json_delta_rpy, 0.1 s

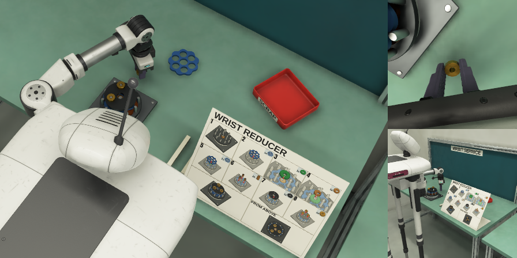R 675 235 39, -1 0 -100, 58 81 -1, 24. Base. Camera -302 -385 1791, 44 18 -88, 50 -86 7

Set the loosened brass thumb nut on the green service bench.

{"arm": {"position": {"x": 0.1, "y": -0.2, "z": -7.3}, "rotation": {"roll": 0.0, "pitch": 0.2, "yaw": -1.9}, "grip": 0.00}}
